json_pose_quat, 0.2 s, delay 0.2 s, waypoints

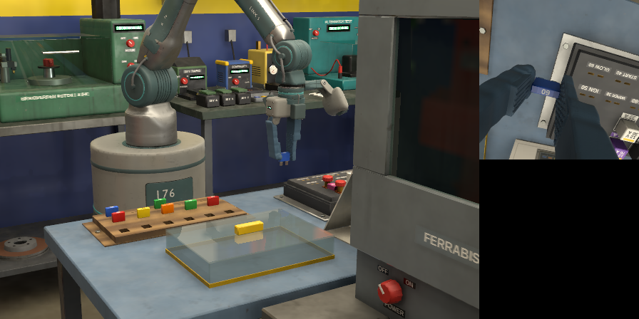R 483 188 121, -1 -1 -100, 1 100 -1, 28. Base. Camera 1811 -702 499, -85 48 -24, 49 87 0
{"arm": {"position": [0.483, 0.188, 0.121], "rotation": [0.005, -0.007, -1.000, 0.007], "gripper": 0.028}, "base": [0.000, 0.000, 0.000]}

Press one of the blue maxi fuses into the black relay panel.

{"arm": {"position": [0.507, 0.312, 0.111], "rotation": [0.001, -0.008, -1.000, 0.000], "gripper": 0.001}, "base": [-0.001, 0.000, 0.000]}
